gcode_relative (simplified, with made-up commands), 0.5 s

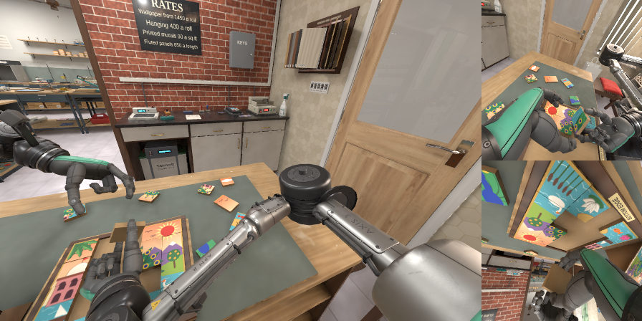R 449 98 146, 98 6 21, 16 45 -88, 52, tips 15 14 124, 24 80 126, 7 80 125, -10 42 57, -22 42 52. L 519 141 199, -72 -30 -62, -46 88 12, 74, tips 15 -3 124, 24 -91 125, 6 -91 125, -10 -40 66, -21 -39 60. Base. Camera 148 -34 466, 82 -34 -47, -36 -93 5

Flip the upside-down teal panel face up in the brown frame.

T1 G91 G1 X20.7 Y18.4 Z13.8 A-12.0 B-25.5 C12.2 S36.9
T2 G91 G1 X0.3 Y-0.1 Z-0.2 A0.0 B0.0 C0.0 S73.7
